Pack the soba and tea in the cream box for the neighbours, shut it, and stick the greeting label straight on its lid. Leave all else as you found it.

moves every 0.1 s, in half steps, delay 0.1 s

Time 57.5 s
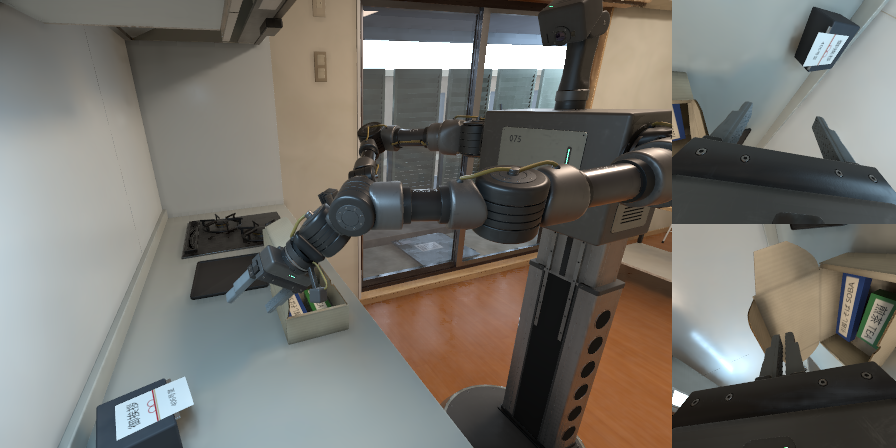C521 R475584479425535443535593512006e534533578 L454592392428570502439439449085e564539376

R483498517500502493538
R485496514499502494540
R486496512499502494530
R484496516499502494532
R475496522498502492500
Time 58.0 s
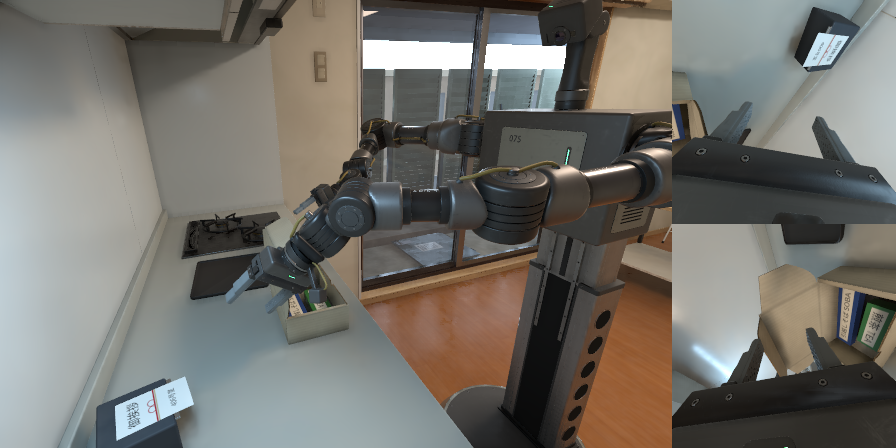C521 R470584484427540445542590509067e536530581 L454592391428570502439439449085e564539376

R465496529498502489500e505480503
R444496542499504484500
R426494551498506479500
R411494555498508474500
R403496552498508472500
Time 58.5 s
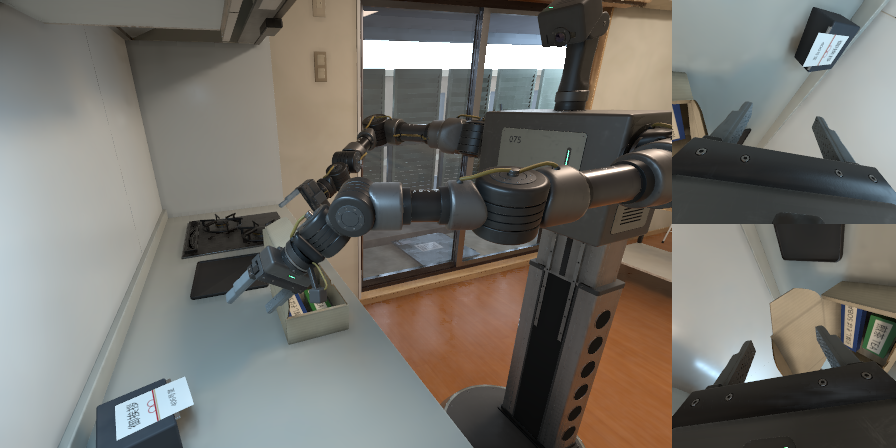C521 R459583493430547446552585507085e537526582 L454592392428570502439439449085e564539376

R399500544498508472500
R394504536499510470500
R394512519502510470500e440486407
R398520500501510471500e433492383
R419528473502508480500
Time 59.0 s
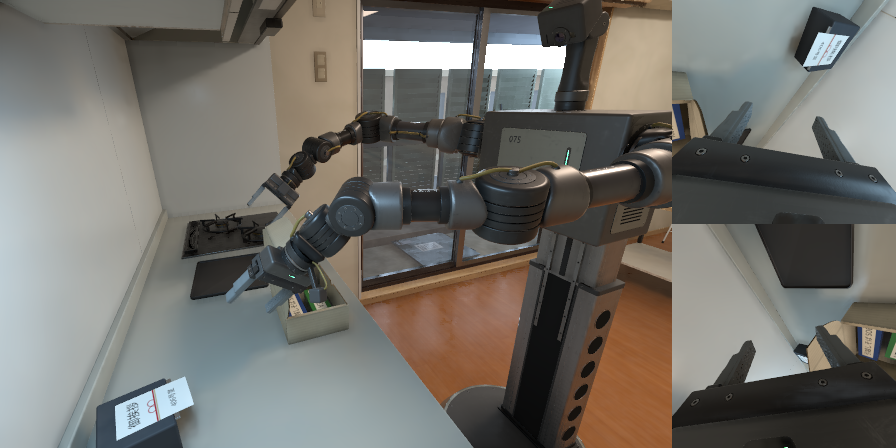C521 R433583503440562449572569501085e527522568 L454592392428570502439439449085e564539376

R443536456502506487500
R462534449
R471530458
R482520473
R490512486
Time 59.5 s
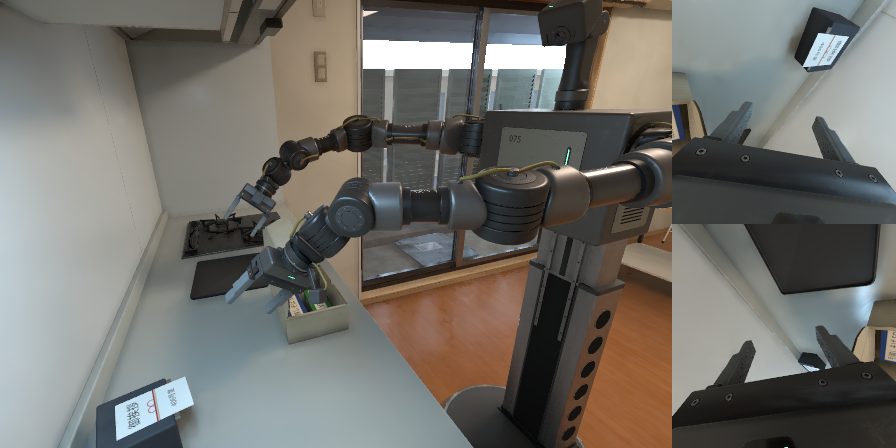C521 R419591494446569452579561499085e517527544 L454592391428570502439439449085e564539376

R496504495
R499500497
hold
hold
R507500493 L500500510
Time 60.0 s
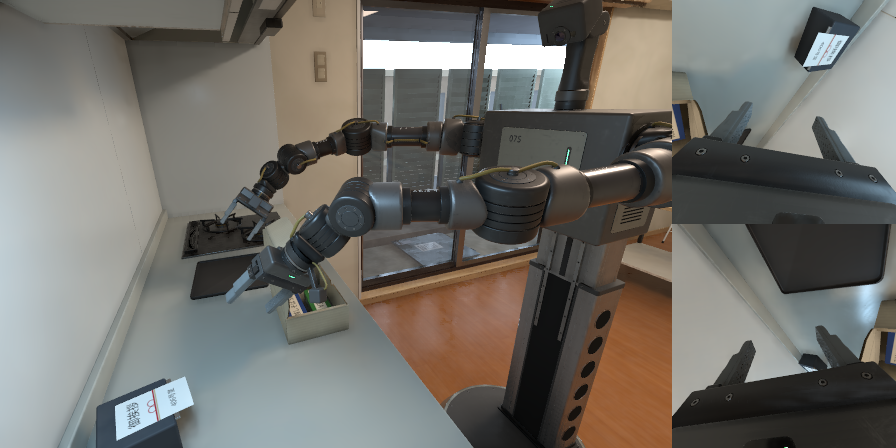C521 R418592492446569452579561498085e516528541 L454592392428570502439439449085e564539376

R514498488 L502500521
R519498484 L502498528499498502500
R519496487501500503500 L503496527
R522496493499500509500 L510494524497500508500
R526492501495500514500 L521492519494500515500
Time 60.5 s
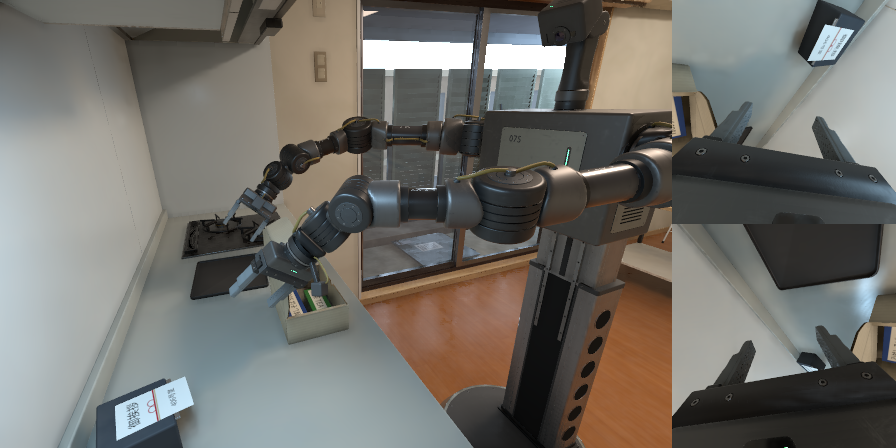C521 R421592489445568452578562498085e517527544 L454592397428569501440438449085e564539377

R531490504493500517500 L527492517494500520500
R534488504494500520500 L529490518494500520500
R533492506494500515500 L527492517496500517500
R530496506496500509500 L527496517498500510500
R528500502 L525502520
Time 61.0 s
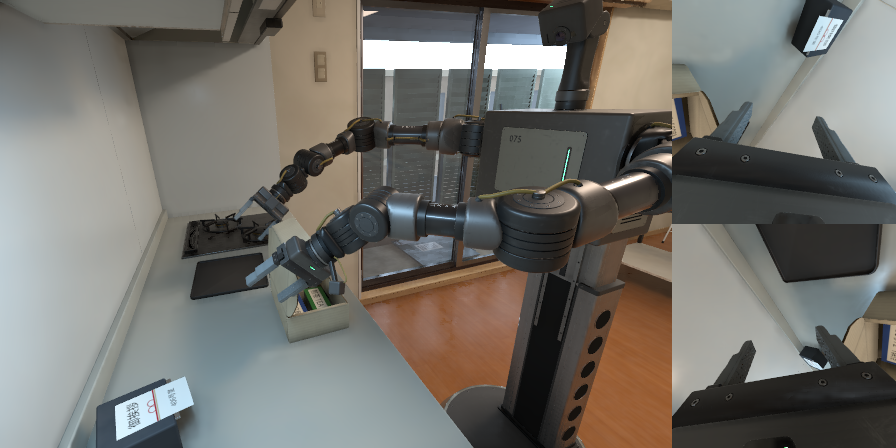C521 R429590490436558450569572495085e522528558 L461590400418558498450428452084e569545364

R531502497 L524504522501500498500
R535504492499498497500 L522506525
R535506488499498494500e506488509 L519506528502500497500
R533504484499500494500e501492503 L516506533
R531504480e504492505 L513506534
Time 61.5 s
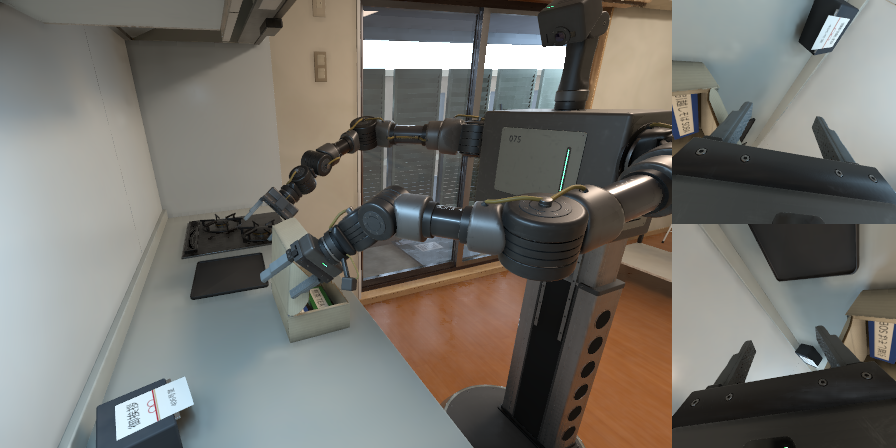C521 R436591490436558449569572496085e524527564 L466591405419558499449428453084e570547362

R528504478 L512506532501498498500
R526504477 L509504533
R524504476 L506504533
R524504476500500500500 L504504532500502500500
R521504473505492503500 L500502532496508499500
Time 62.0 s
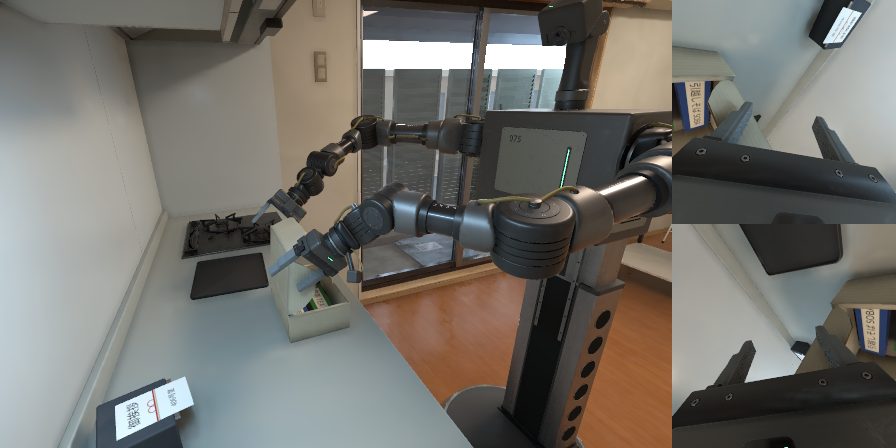C521 R443592486437559450570571496085e525527565 L469592414419559499449429452084e569548366

R518502471509484504500 L497502529490516498500
R512500472514476507500 L492500529482524497500
R509500472518470510500 L491502530481532496500
R509502477519466511500 L492502529478534497500
R509504480521464512500 L495500525478536497500
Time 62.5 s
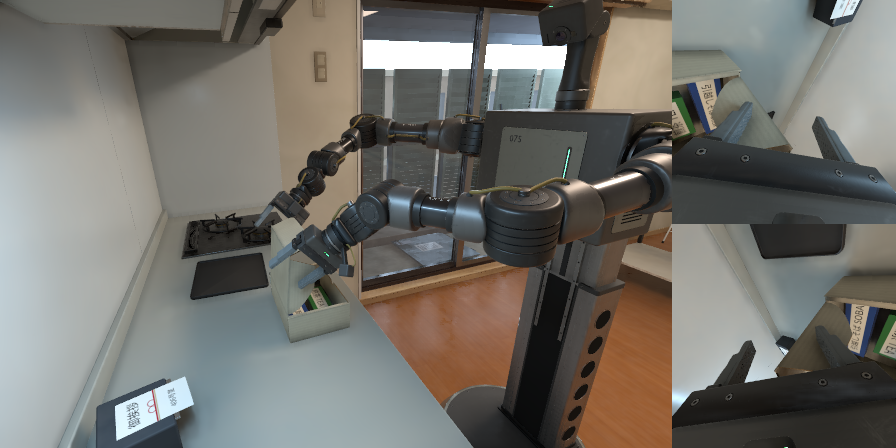C521 R447592479443561445564575516085e524525562 L468592420421561506440425471085e567545370

R510500482520464514500 L497498522477536498500
R510500482518464513500 L499498519478536500500
R510500482517464514500e494484484 L497498518478536500500
R511500484517464514500 L497500518478536500500
R509500487515468513500 L499500516480532501500
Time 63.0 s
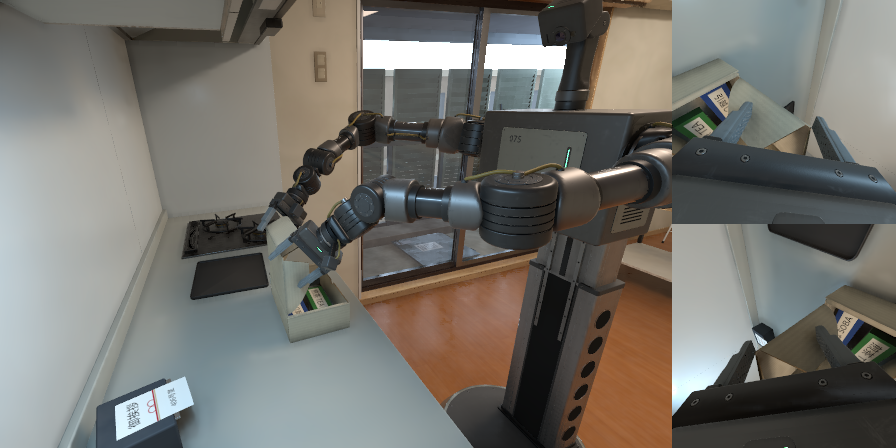C521 R449593475453565440545576546085e522523558 L467592425426565517435424506085e566540372

R508498489512472511500e497504493 L498500513483528500500e496478512
R506500492508480506500e498508496 L499500509490520500500e497482508
R505502493505490503500 L498498506494510501500
R502504497502496501500
L500500500500500500500
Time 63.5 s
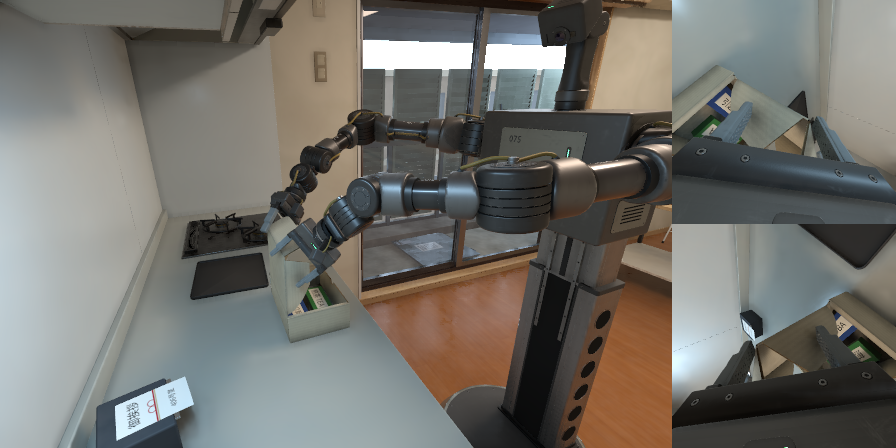C521 R450592473459567438531574559085e521522556 L467592428429567522438426526085e565535374

hold
hold
R506506495500498500500 L506502502501498503500
R512508494498496503500 L512506504499496504500
R518510495496496509500 L518508505498496510500
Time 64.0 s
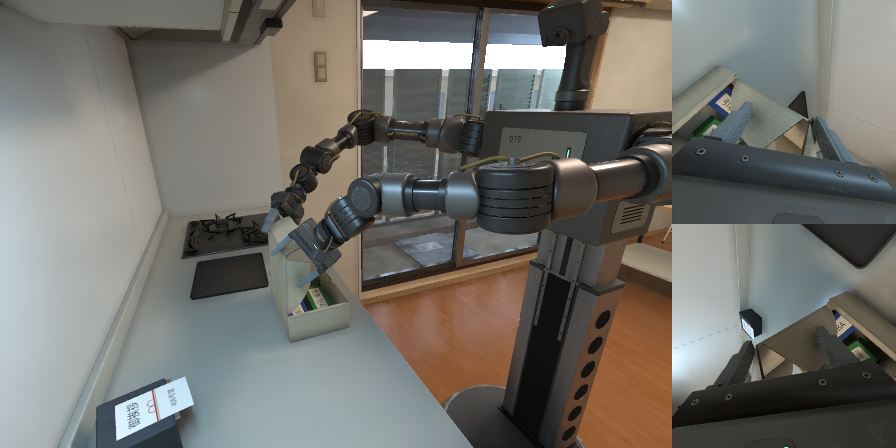C521 R451592473460567437529574560085e521522557 L467592428428566522439425526085e565535374

R522508500493500517500 L521508508495498518500
R524508504490500522500 L523508509494500523500
R525510505488500524500 L525508510492500526500
R526512508489500526500 L525508510491500528500
R528512509489500526500 L525510510491500528500
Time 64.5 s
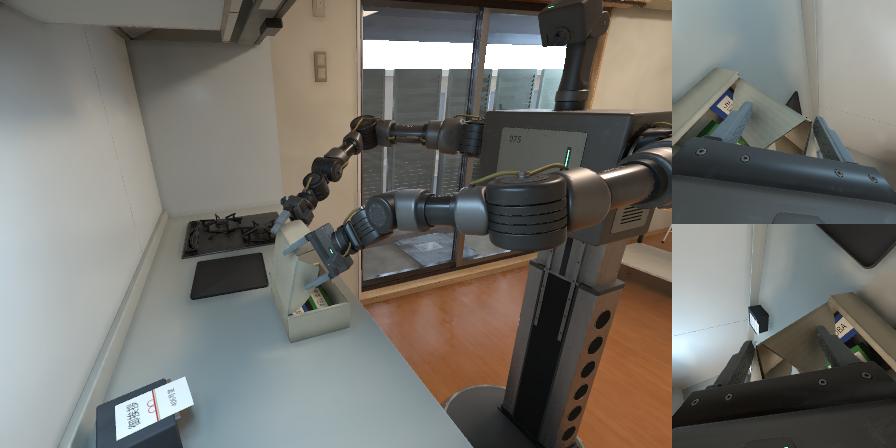C521 R456594474451555432515582555085e525527564 L473594429418554517452418530085e567539368

R528514509488500528500 L525514510491500528500
R526516508488502528500 L525514510491500528500
R526518508489502526500 L524516512489500529500
R523520509489500526500 L522518510489500529500
R523520509489500526500e510542507 L520518509489500526500
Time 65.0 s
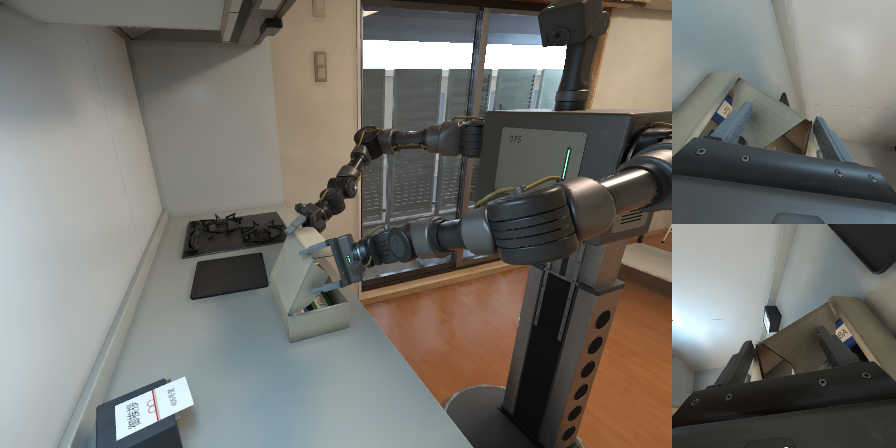C521 R462597476440535428495588547085e529537572 L479597432407534513473411538085e568544365

R520520509489500526500 L520520506490500525500
R519522508489502526500 L517520507490500525500
R519522508490502525500 L515520506489500526500e490522549
R516522509491502523500 L514520505490500525500e495536545
R513518509494500520500 L516516501492500521500e500542534
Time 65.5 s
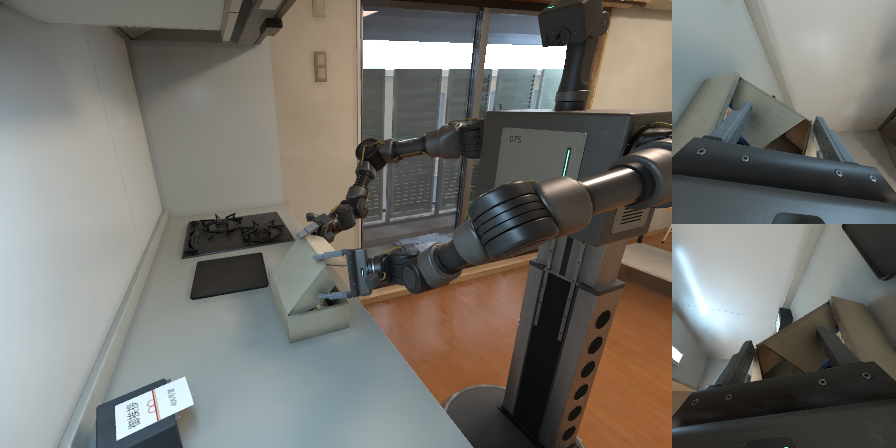C521 R467601478434514426475588539085e532549572 L484602433402514511492411545085e566546374

R504512515509496516500 L528506491e505530506
R496504519525492510500 L546492483503498502500e510518478
R493502524537490506500e513462531 L574482478515496493500e515518457
R491502523540490506500 L588478486526494487500e520530458
R491504520541490507500 L582474511533492484500e519542477
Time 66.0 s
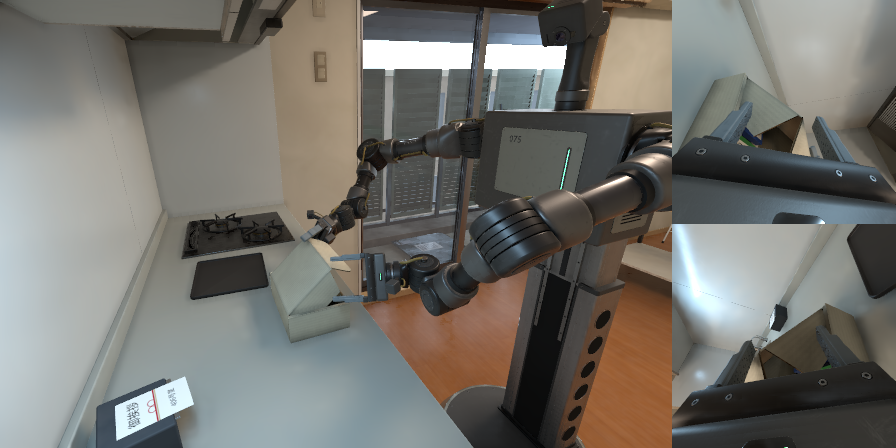C521 R467603482437518425463578550085e533549574 L496601430401510510495409542085e567552374

R489504519541490507500 L561470542533492484500e514552507
R493506514541490507500e504468512 L533470574530492485500e506552541
R495504507540490506500e505476511 L512468598529492486500
R500502500540488506500e496468499 L503466612529492486500
R502498497539488507500 L498468611526492487500
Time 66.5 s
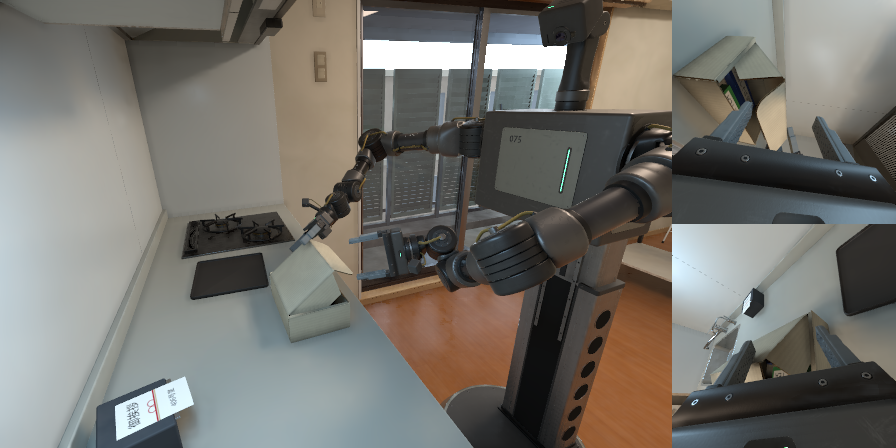C521 R466604485442540429453554569085e534541578 L507594446403522507480403516085e570563377

R503498495540488509500 L477476603521494490500
R505496493540490509500 L454484590515498493500
R503496495537490506500 L444496566
R501494498531492504500 L449502542
R502496501522494503500 L463504525
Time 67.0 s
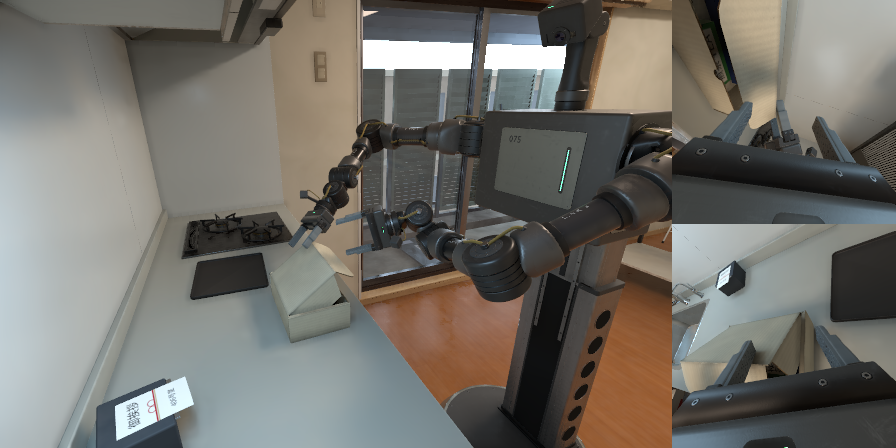C521 R466603484445557440443527578085e531532575 L499589468404528506472404502085e573577394

L481502513
R502500501504498501500 L494502505
L499500502502500501500
hold
L500498500500500500500
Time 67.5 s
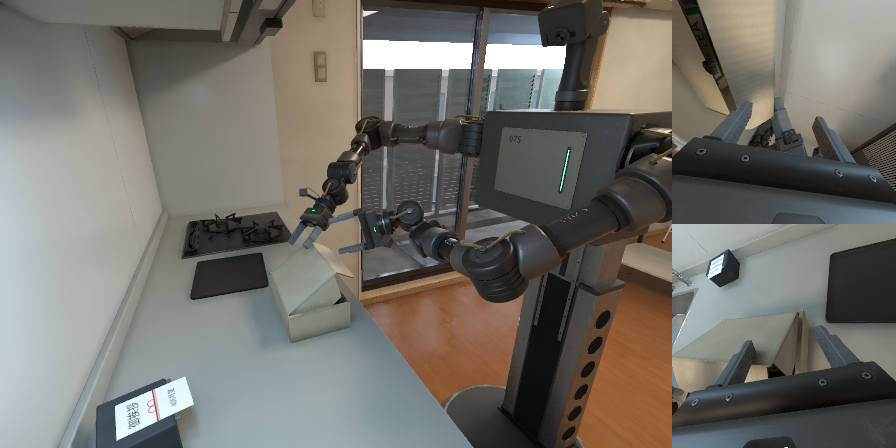C521 R467602485445561443441520578085e530529573 L495590470404527507473404502085e575580398

hold
hold
R498500499 L491514496
L483528493
R498500499 L481532492
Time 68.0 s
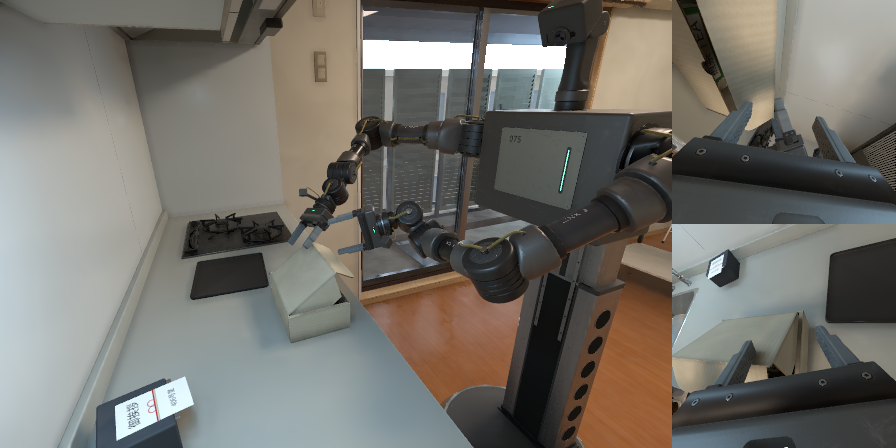C521 R466602485445561443441520578085e530529573 L494591470404527507473404502085e575580399

R498500499 L483526493
R500500500 L483522493
R502502501 L481520492
R502504501 L480522491
R503506502 L480522491
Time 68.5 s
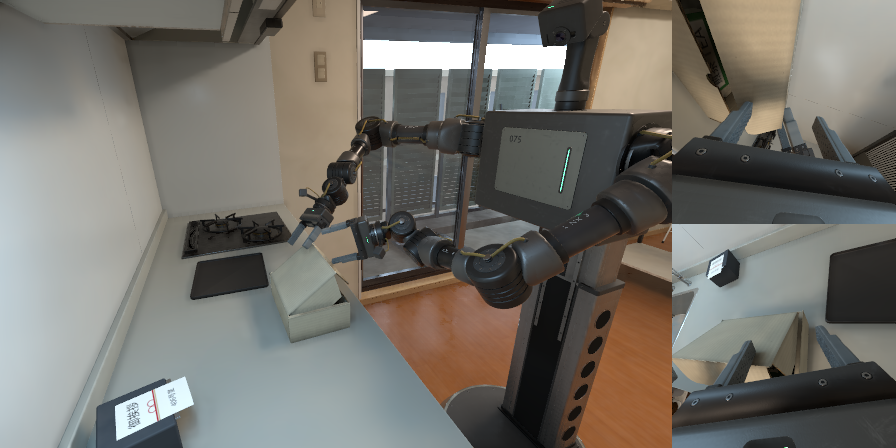C521 R466602485445561443441520578085e530529573 L489597468404527507473404502085e578584399

R506510502501502498500 L482526490
R510514502 L486528493
R512516504 L490530493
R511518505 L493528495
R509520504 L495524497
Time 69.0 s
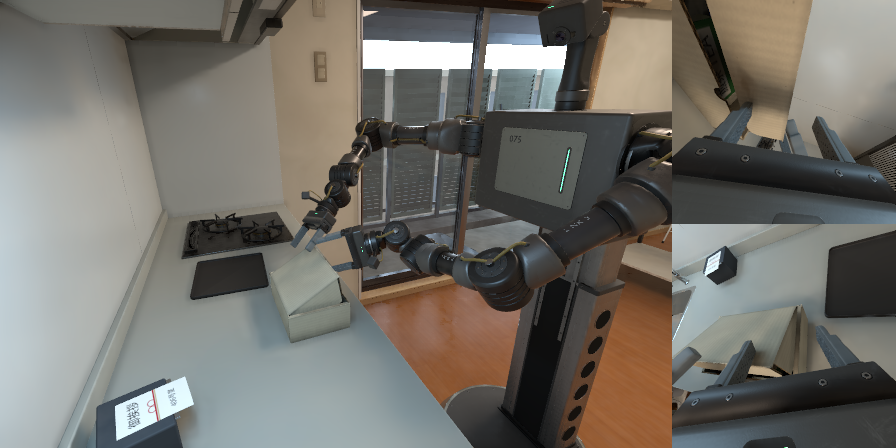C521 R468605485445562444442520579085e531530574 L486604467404527507473404501084e580586400

R510522502 L498520496
R510522502 L503512499
R509522504 L507504500
L506498502
hold
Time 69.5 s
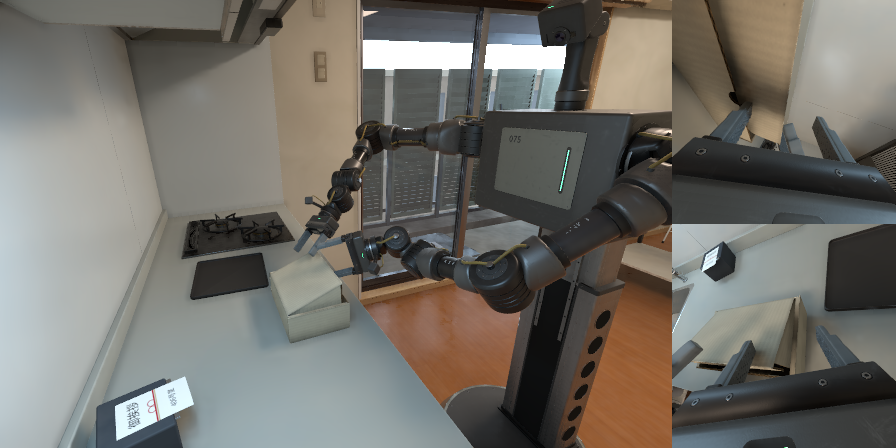C521 R470610486445561443442521579085e531533574 L487608467404528507472404502085e581588401

hold
hold
hold
R503506499 L523484499
L546468493
R506510499 L564460471
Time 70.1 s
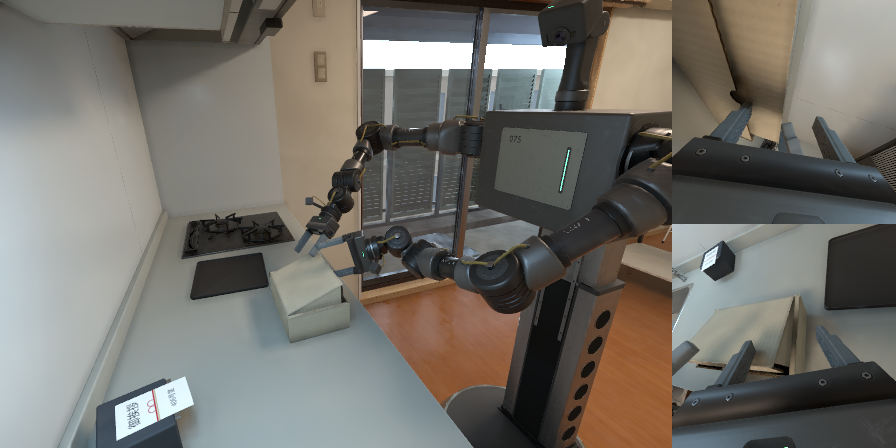C521 R471610486445561443442521579085e531533575 L488607467404528507472404502085e581588400

R506514499502500501500 L570462449500500500486
R509522501 L566476426501498498500
R508530503 L559492415504494498470
R509536504 L552506407505492496500
R508534503 L548512407505492496485
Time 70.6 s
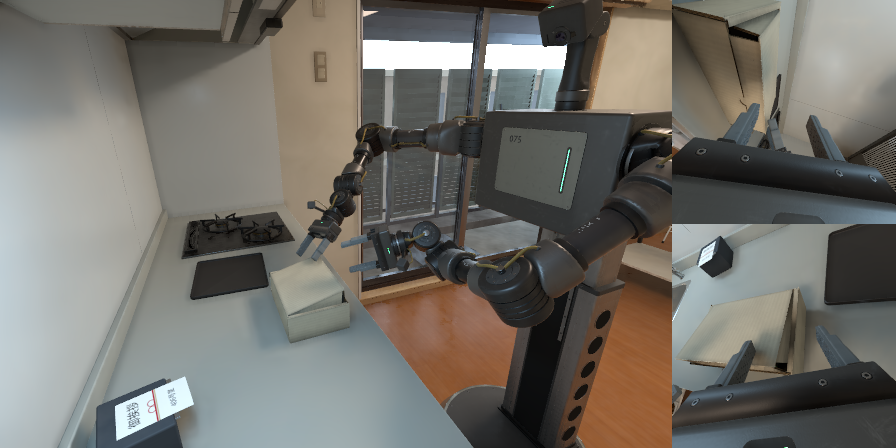C521 R472614487445561444442520579085e531536574 L504600454404528506472404500059e579583384

R506532502e501526498 L541514416505494496500e521508449
R503528502 L532512432504494498500e533530462
R502524501 L520508458e528530481
R502518501
hold
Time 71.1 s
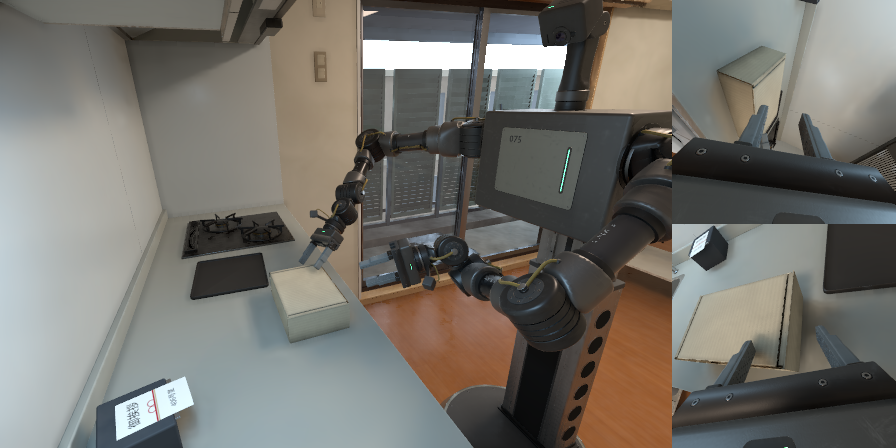C521 R473621487445561444442520579085e531541574 L514602436405530503470405495044e584586372

R499502502
R499480502
R498454499502498501487
R498440492502486504500
R500444483504474505472
